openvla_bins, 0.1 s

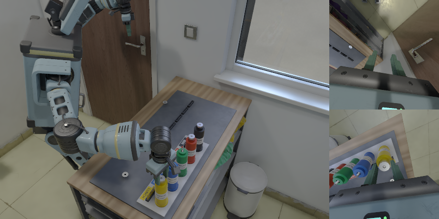R -12 260 1006, 0 77 64, -65 49 -58, 36. L -214 -470 1609, 8 76 64, -7 -64 77, 39. Base. Camera 1025, 0 -77 -64

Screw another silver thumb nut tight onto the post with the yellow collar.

128 128 128 128 96 101 84 128 128 128 128 128 128 90 128 128 128
